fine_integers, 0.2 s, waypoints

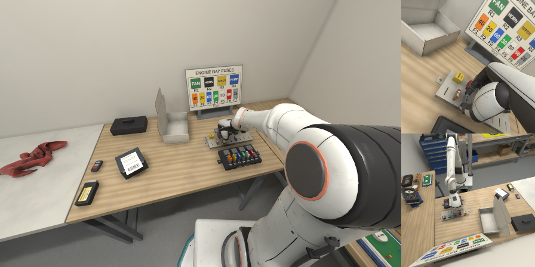R 585 44 46, -1 0 -100, 97 24 -1, 6, tips 22 50 176, 23 94 178, 9 62 95, -14 57 85, -30 57 77. Base. Camera 23 159 641, 72 2 -69, 3 -100 0
58486,4387,4568,-19334,-24721,69,645,2168,5006,17619,2254,9406,17785,922,6156,9548,-1386,5734,8458,-2984,5699,7671,0,0,0

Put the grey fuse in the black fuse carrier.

58516,4426,5292,-19183,-24828,36,0,2446,7667,16649,2576,6749,16972,923,6162,9072,-1427,5821,8158,-3019,5850,7296,-1,0,0
